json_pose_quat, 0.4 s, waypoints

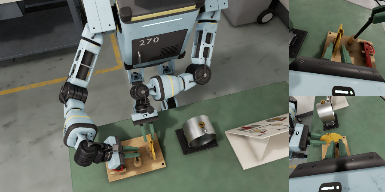R 545 -232 162, 0 83 -56, 100 0 0, 13. L 471 -156 86, 81 -2 -59, -1 -100 2, 25. Base. Camera 882 -265 1097, -53 12 -84, 26 97 -2
{"right": {"position": [0.545, -0.232, 0.162], "rotation": [0.330, -0.627, -0.623, -0.330], "gripper": 0.013}, "left": {"position": [0.471, -0.156, 0.086], "rotation": [0.012, 0.891, 0.003, 0.454], "gripper": 0.025}, "base": [0.000, 0.000, 0.000]}

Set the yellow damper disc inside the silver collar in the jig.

{"right": {"position": [0.545, -0.232, 0.160], "rotation": [0.330, -0.627, -0.625, -0.326]}, "left": {"gripper": 0.000}}
